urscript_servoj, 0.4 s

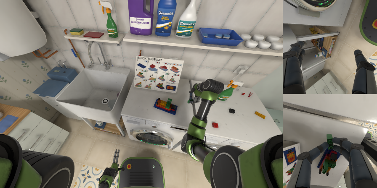R joints 24 18 114 18 -96 159, 547 -389 970, 0 0 -100, -100 -9 0, 9, tips 0 -12 144, 12 15 146, -12 15 146. L joints -7 -34 73 -2 -34 8, 202 220 512, 72 0 -69, -69 0 -72, 126, tips 0 75 145, 12 -74 147, -12 -74 147. Torso joints 595. Base. Head 0 52. Camera 107 -1 1595, 62 0 -78, 0 -100 0
servoj([0.4135, 0.3191, 1.9841, 0.3158, -1.6677, 2.7714]) # right
rq_move(236) # right
set_thumb([0.000, -0.012, 0.144]) # right
set_index([0.012, 0.015, 0.146]) # right
set_middle([-0.012, 0.015, 0.146]) # right
servoj([-0.1211, -0.5931, 1.2824, -0.0271, -0.5848, 0.1423]) # left
rq_move(0) # left
set_thumb([0.000, 0.075, 0.145]) # left
set_index([0.012, -0.074, 0.147]) # left
set_middle([-0.012, -0.074, 0.147]) # left
set_torso([0.595])
set_base([0.000, 0.000, 0.0000])
set_head([0.0011, 0.8993])

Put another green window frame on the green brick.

servoj([0.3866, 0.3203, 2.0350, 0.4894, -1.7987, 2.5944]) # right
rq_move(255) # right
set_thumb([0.000, 0.011, 0.133]) # right
set_index([0.012, -0.008, 0.135]) # right
set_middle([-0.012, -0.008, 0.135]) # right
servoj([-0.1440, -0.5932, 1.2830, -0.0320, -0.5860, 0.1691]) # left
set_base([0.000, 0.000, 0.0001])
